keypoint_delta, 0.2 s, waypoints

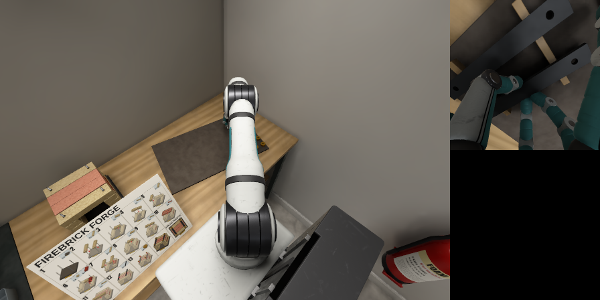R 46 868 832, 0 100 0, -87 0 -49, 19, tips 0 -19 145, 111 -36 130, 8 15 145, -8 15 145, -111 -36 129. Base. Camera 900, 0 80 61, 100 0 0

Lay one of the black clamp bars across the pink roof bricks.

R492472494486499491515499507t500530478i501500499m493475484r507475484l499500500 B500500500
